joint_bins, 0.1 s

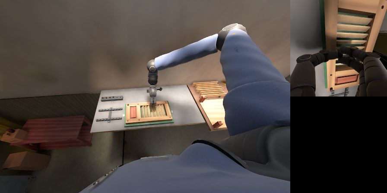R joints 95 39 -122 107 -64 6 -14, 639 -232 93, -20 3 -98, -96 18 21, 1, tips 0 -13 158, 15 11 160, -15 9 159. Torso joints 934. Base. Head -15 51. Camera 132 -27 845, 61 -16 -78, -26 -97 0

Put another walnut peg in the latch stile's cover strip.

129 135 127 128 127 128 121 0 128 128 128 128 128 128 128 128 128 128 128 128 128 128 128
